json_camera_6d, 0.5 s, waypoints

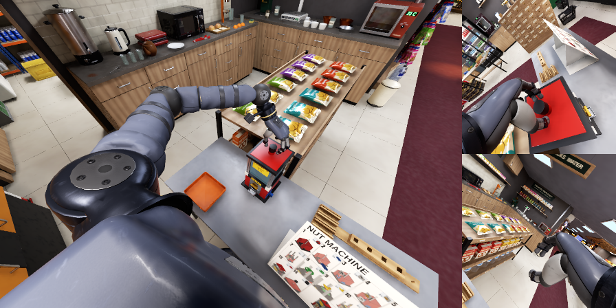R 547 163 207, 15 7 99, 22 -97 4, 37, tips 15 20 124, 23 73 125, 6 73 126, -10 40 66, -21 39 60. L 176 -28 646, -1 61 79, -82 -46 34, 42, tips 16 -18 124, 24 -75 126, 6 -76 125, -10 -41 64, -22 -40 58. Base. Head 40 52. Camera 824, 0 -61 -79
{"right": {"position": [0.547, 0.163, 0.207], "rotation": [-0.964, -0.213, 0.159, 0.222, -0.974, 0.041], "gripper": 0.037, "thumb": [0.015, 0.020, 0.124], "index": [0.023, 0.073, 0.125], "middle": [0.006, 0.073, 0.126], "ring": [-0.010, 0.040, 0.066], "little": [-0.021, 0.039, 0.060]}, "left": {"position": [0.176, -0.028, 0.646], "rotation": [-0.576, 0.644, -0.504, -0.818, -0.463, 0.342], "gripper": 0.042, "thumb": [0.016, -0.018, 0.124], "index": [0.024, -0.075, 0.126], "middle": [0.006, -0.076, 0.125], "ring": [-0.010, -0.041, 0.064], "little": [-0.022, -0.040, 0.058]}, "base": [0.000, 0.000, 0.000], "head": [0.702, 0.909]}

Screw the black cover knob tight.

{"right": {"position": [0.548, 0.164, 0.207], "rotation": [-0.964, -0.214, 0.159, 0.223, -0.974, 0.041], "gripper": 0.038, "thumb": [0.014, 0.020, 0.124], "index": [0.023, 0.073, 0.125], "middle": [0.006, 0.072, 0.126], "ring": [-0.010, 0.040, 0.065], "little": [-0.021, 0.039, 0.059]}, "left": {"position": [0.177, -0.027, 0.646], "rotation": [0.195, 0.775, -0.602, -0.981, 0.147, -0.129], "gripper": 0.041, "thumb": [0.015, -0.018, 0.124], "index": [0.024, -0.075, 0.126], "middle": [0.006, -0.076, 0.125], "ring": [-0.010, -0.040, 0.065], "little": [-0.021, -0.040, 0.059]}, "base": [0.000, 0.000, 0.000], "head": [0.702, 0.909]}
